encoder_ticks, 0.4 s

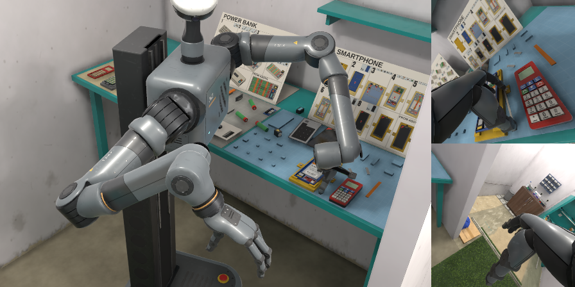R joints -36 55 63 136 83 -88 8, 351 -495 253, 0 0 -100, 100 0 0, 96, tips 17 -13 122, 29 106 123, 6 107 125, -18 107 121. L joints 97 32 -112 86 -90 93 -30, 487 115 21, -11 9 -99, -13 -99 -8, 50, tips 16 -2 124, 28 -92 126, 6 -45 64, -14 -43 57. Torso joints 667. Base. Camera 519 -1188 1026, -25 78 -57, 95 32 2
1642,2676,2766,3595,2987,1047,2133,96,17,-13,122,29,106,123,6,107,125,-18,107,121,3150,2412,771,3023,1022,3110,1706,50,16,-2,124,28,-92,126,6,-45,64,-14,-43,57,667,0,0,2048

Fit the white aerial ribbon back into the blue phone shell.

1642,2676,2766,3596,2987,1047,2134,96,17,-13,122,29,106,124,6,107,125,-18,107,121,3157,2418,774,3030,1026,3116,1705,35,17,-11,125,28,-83,127,6,-45,64,-13,-42,57,667,0,0,2048
